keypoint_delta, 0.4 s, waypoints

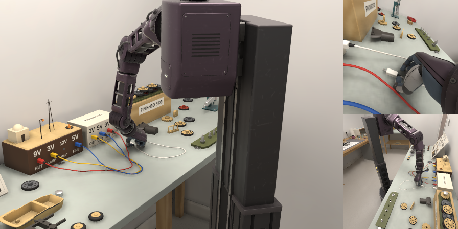R -140 660 1545, -20 92 33, 86 0 51, 9, tips 14 24 90, 15 55 91, 6 37 63, -9 34 55, -18 33 50. Base. Camera 664, 0 32 95, 100 -2 0

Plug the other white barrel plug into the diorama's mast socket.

R500508501497500497505500501t500500500i500500500m500500500r500500500l501500499
